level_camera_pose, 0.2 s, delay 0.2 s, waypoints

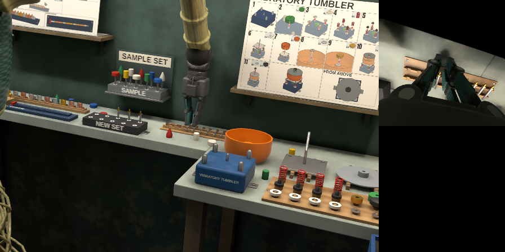R 51 490 1637, -1 100 0, 94 1 -33, 13. Camera 520, 2 30 95, 100 -8 0
R513623659499600500594501467013

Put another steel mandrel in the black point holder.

R513623659500600500595500467013
